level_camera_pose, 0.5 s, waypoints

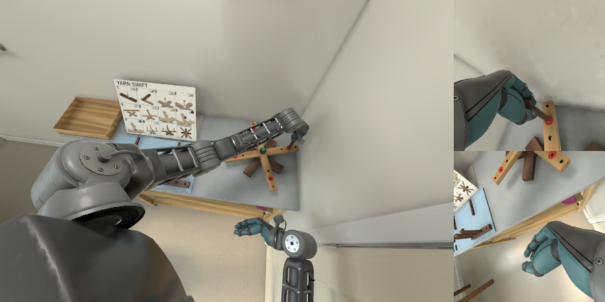R 41 706 49, -94 33 -12, 22 80 55, 10, tips 15 34 125, 21 59 125, 4 59 125, -12 60 122. L 327 721 454, -1 100 1, -84 0 -54, 6, tips 16 -37 124, 24 -59 125, 6 -56 125, -10 -43 56. Base. Head 61 62. Camera 878, 0 88 47, 100 0 0
R510677262406533488522580555010t500500500i500500500m500500500r500500500 L582680364499600501416500446006t500500500i500500500m500500500r500500500 B500500500 E500500

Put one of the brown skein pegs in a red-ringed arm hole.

Rt500500499 L583683364496600500416497446000t500491497i498507498m500503499
